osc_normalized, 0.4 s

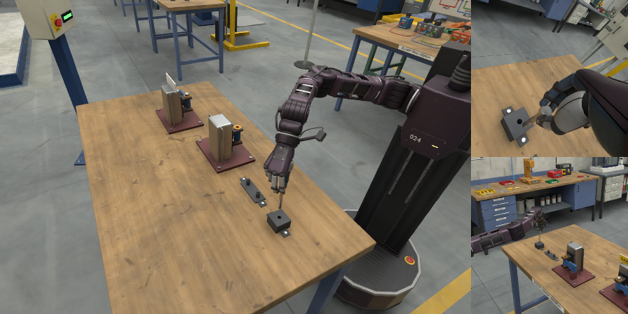R 657 -189 142, -3 14 -99, 97 23 0, 11, tips 13 28 105, 20 51 105, 5 51 106, -8 34 50, -17 33 45. Base. Camera 1126 95 681, -55 -55 -64, -72 69 3

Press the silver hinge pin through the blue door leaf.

[-0.267, -0.531, 0.153, -0.003, 0.000, -0.199, 1.00, -0.006, -0.001, -0.003, 0.000, 0.000, 0.000, 0.000, 0.000, 0.000, 0.001, 0.006, -0.006, -0.002, 0.007, -0.009, 0.000, 0.000, 0.000]
